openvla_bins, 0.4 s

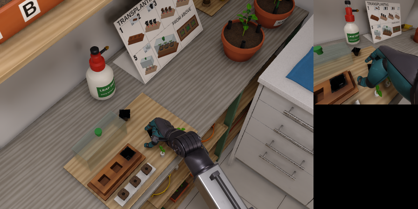R -34 113 1297, -58 44 68, 1 -84 55, 30, tips 15 14 122, 15 81 123, 6 36 87, -9 31 78, -18 32 70. Base. Camera 1240, 0 -55 -84

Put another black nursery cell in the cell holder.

149 114 140 128 100 79 80 128 128 128 128 128 128 128 128 128 128 128 128 128 128 128 128 128 128
